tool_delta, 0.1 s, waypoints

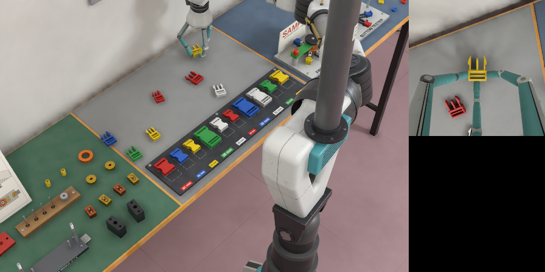R -40 1332 1526, -4 100 6, 100 4 -6, 28, tips 0 -27 199, 24 15 200, -5 3 200. Camera 1362, -1 76 65, 100 1 0

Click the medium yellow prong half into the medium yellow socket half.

R473564476499501501485t500508498i492490497m500500500
